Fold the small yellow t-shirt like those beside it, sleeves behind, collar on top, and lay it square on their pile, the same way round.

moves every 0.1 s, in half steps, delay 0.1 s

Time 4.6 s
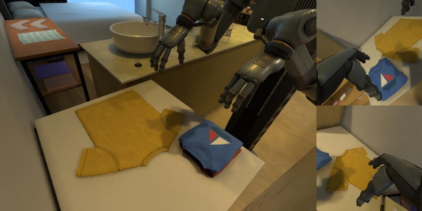C540 R516571389500600500422500437096t517487622i529606623m506607625r482607621e572573468 L565572346500600500586500552096t517513622i529394623m506393625r482393621e656578362

hold
hold
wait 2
B501500496
B502500485
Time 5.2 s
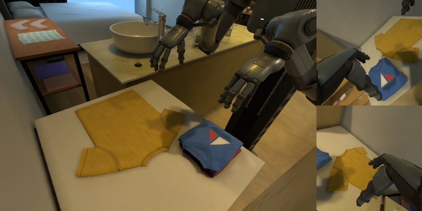C540 R516571389500600500422500437096t517487622i529606623m506607625r482607621e573574466 L565572346500600500586500552096t517513622i529394623m506393625r482393621e656579362

B503500470
R498500504 L498500502 B504500456
B506500445
R500500504500502500500 B507500437
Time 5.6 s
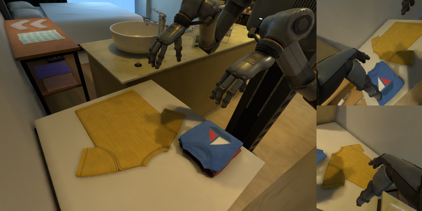C540 R513571398500600500418500443096t517487622i529606623m506607625r482607621e575574471 L558572351500600501589500545096t517513622i529394623m506393625r482393621e650579360

L498500502 B508499430
R500500500 B509499425
B509499423
B508499425
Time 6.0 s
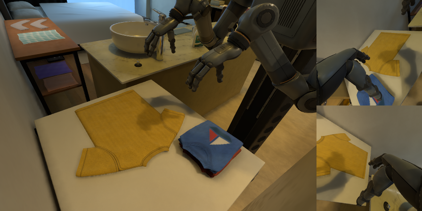C540 R507571423500600500408500462096t517487622i529606623m506607625r482607621e584574482 L542572369500600501596500526096t517513622i529394623m506393625r482393621e634579358

B508499428
B507499435
B506500444
B505500454
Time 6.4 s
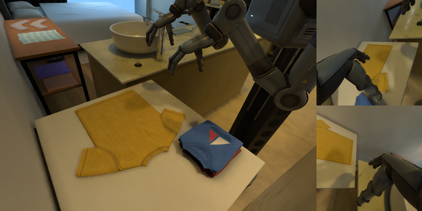C540 R508571451500600500402500483096t517487622i529606623m506607625r482607621e595574492 L530572390500600500600500505096t517513622i529394623m506393625r482393621e618579360

L502500498 B504500466
R500500498 B503500478
R500500496 L500500496 B502500493
B505500508
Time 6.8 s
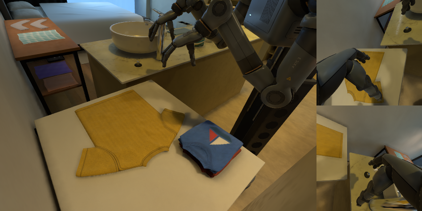C540 R510571465500600500400500494096t517487622i529606623m506607625r482607621e601574495 L525572402500600500600500494096t517513622i529394623m506393625r482393621e609579362

B513500524
R496500498500498500500 L498500498 B523501540
R492504498 L494502498 B531501553
R490504495 B536502562
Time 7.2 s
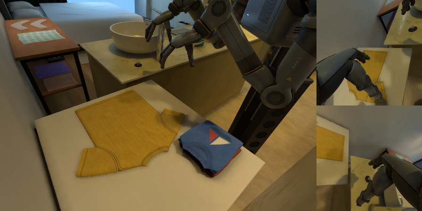C540 R500570455499600500401499485096t517487622i529606623m506607625r482607621e585574492 L521571393500600500600500502096t517513622i529394623m506393625r482393621e607579360

R496502496 L498502496 B541503569
B543503573
B544503572
B542503570
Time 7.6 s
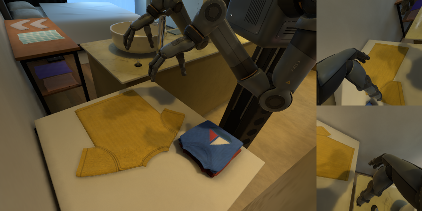C540 R480571430500600500405500467096t517487622i529606623m506607625r482607621e560574483 L512572373500600500598500520096t517513622i529394623m506393625r482393621e603579357

L500500500 B540503566
B534502555
B528502543
B519501531
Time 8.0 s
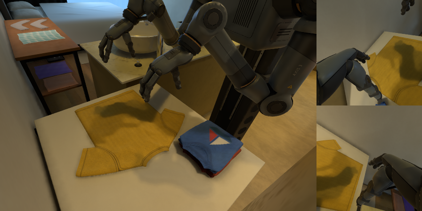C540 R463571396500600500414500448096t517487622i529606623m506607625r482607621e528574464 L505572347500600501592500540096t517513622i529394623m506393625r482393621e598579350

L502498504 B510501516
R504498508 L502498506
hold
hold
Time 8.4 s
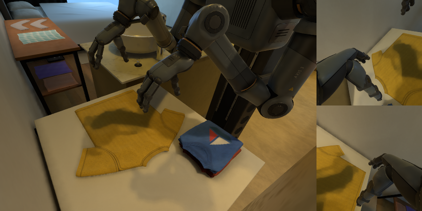C540 R460571388500600500417500444096t517487622i529606623m506607625r482607621e524574461 L505572341500600501590500544096t517513622i529394623m506393625r482393621e598579349

hold
R498500496
hold
hold
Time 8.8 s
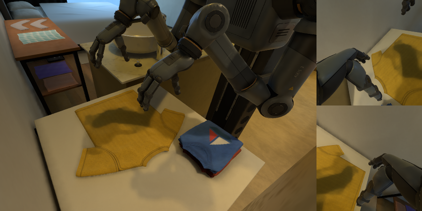C540 R460571389500600500417500445096t517487622i529606623m506607625r482607621e524574461 L505572342500600501590500544096t517513622i529394623m506393625r482393621e598579349

hold
R496502500m500499500r500499500 L496502498i500501500m500501500r500501500e497500490 B500500500
R490504497t500502501i500498501m500498500r500498500 L488504493t500498501i500502501m500502500r500502500e493498478
R484508495t500504501m500499500 L481506489500498500500t500495502i500503501r500502500e488496465
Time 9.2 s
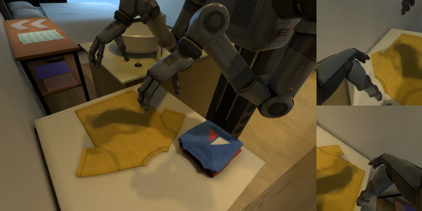C540 R460571389500600500417500445096t517487622i529606623m506607625r482607621e524574461 L505572342500600501590500544096t517513622i529395624m506393625r482393621e597579349

R482510495t500502501m500498500r500498500 L477508487t500498501i500503501m500502500r500502500e487494457
R478514493500498500500t500505501i500498500m500498500r500497500 L471510484500498500500t500497501i500503501m500501500r500503500e485492453
R472516492t500510502i500495501m500496500r500495500 L467512480500496500500t500493502i499507501m500503500r500505500e481490457
R466520492500498500500t500503500m500496500 L459516478t500496501i500503500m500505500e478492471
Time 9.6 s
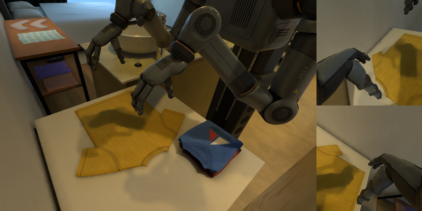C540 R456574388500600500417500444094t517493623i529602624m506604625r482603621e522573460 L499574339500600500589500545095t517509623i529399625m506396625r482397621e593577338

R465522490t500504501i500497501m500499500r500494500 L455520475500496502500t500496501i500501500m500502500r500505500e475496484
R465524490500498500500t500512501i499492501m500497500 L455520475500496502500t500488502i500506501m500504500r500504500e474496492
R467526490t500503500i500496500m500495500 L455522475500496500500t500498499i500504499m500505500r500504500e474496492
R469526490500498502500i500498499r500496500 L457524475500496500500i500502499m500505500r500505500
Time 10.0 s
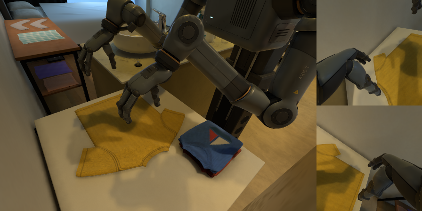C540 R448579386500600500418500443078t517503625i528595626m506600625r483596621e519572459 L489579333500600500588500548080t517499625i528405626m506400624r483403621e587576335

R469528490t500498499i500499499m500495500r500495500 L457526475500496502500t500503498i500501499m500505500r500505500
R469528490500498500500t500501499i500497499m500495500r500495500 L457526477500496502500t500499499i500504500m500505500r500505500
R471528490t500502499i500495500m500495500r500495500 L459526478500496502500t500495500i499505500m500505500r500505500
R471530490498498500500t500503500i499495500m500495500r500495500 L461528478500496500500t500495500i500505500m500505500r500505500
